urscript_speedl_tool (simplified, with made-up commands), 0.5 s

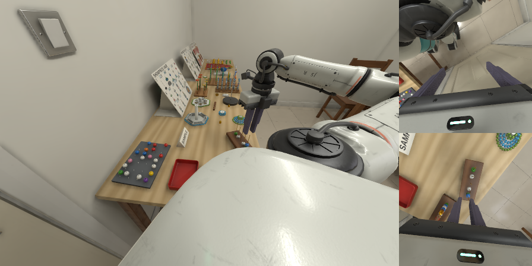R 206 350 447, 0 100 0, 95 0 32, 24. L -251 197 -269, 0 100 0, -50 0 -87, 128. Base. Head -60 39. Camera 487, 0 63 77, 100 0 0

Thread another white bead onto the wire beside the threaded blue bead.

right: speedl(in_tool([0.035, -0.217, 0.018, 0.00, 0.00, 0.20]), a=5)
right: rq_move(208)
left: speedl(in_tool([0.000, 0.000, 0.000, 0.00, 0.00, 0.00]), a=5)
left: rq_move(0)
set_base([0.000, 0.000, 0.000])
set_head([0.00, 0.00])
